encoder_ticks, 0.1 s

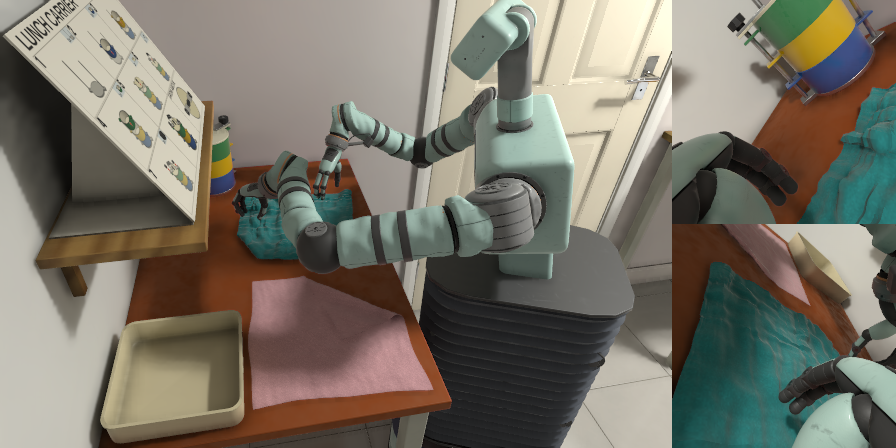R joints 40 36 -10 110 104 -111 8, 490 -160 46, 0 2 -100, 33 94 2, 65, tips 13 0 104, 18 78 105, 3 78 105. L joints 83 34 -66 85 58 -80 92, 648 18 59, 14 -6 -99, -98 10 -15, 30, tips 13 -18 104, 18 -60 105, 4 -61 105. Torso joints 175. Base. Camera 216 927 753, 18 -78 -59, -97 -23 1
2501,2455,1938,3299,3235,783,2140,65,13,0,104,18,78,105,3,78,105,2989,2434,1297,3015,2711,1138,3096,30,13,-18,104,18,-60,105,4,-61,105,175,0,0,2048

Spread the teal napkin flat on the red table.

2510,2426,1939,3293,3138,805,2213,66,13,0,104,18,78,105,3,79,105,2988,2460,1304,3053,2780,1028,3187,30,13,-18,105,18,-61,106,3,-61,105,175,0,0,2048
